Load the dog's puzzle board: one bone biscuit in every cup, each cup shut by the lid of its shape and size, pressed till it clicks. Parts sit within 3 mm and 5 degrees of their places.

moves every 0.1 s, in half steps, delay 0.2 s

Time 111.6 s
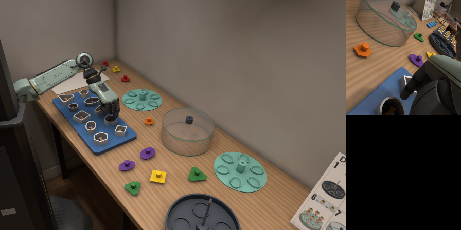C535 R443683497501600499582499443024t520526649i520586651m508553581r486549573e348648463

R421494456501474502500m500499505
R419498457500474500500m500500502
R432504463500478500500m500500502
R448510470501482502500i500499500
R468516482501488502500
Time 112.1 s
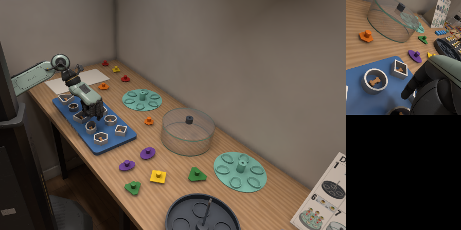C535 R425681487501600499592499461024t520527649i519586650m508552588r487548579e329646449

R487518493500494500500
R496514498
hold
hold
hold
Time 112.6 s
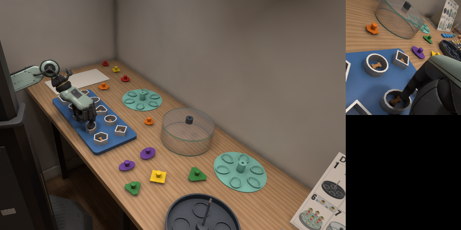C535 R419685484500600500595499469023t520527649i520586650m508552589r487548579e317643443

R500516500
R500530500
R500526500
R500516500
R500508500
hold
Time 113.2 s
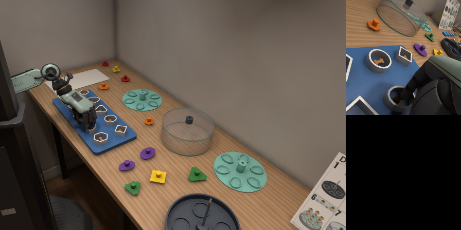C535 R419689484500600500595500468023t520527649i520586650m508552589r487548579e317643442

R497502502
R495502504
hold
R498500501
R498494501
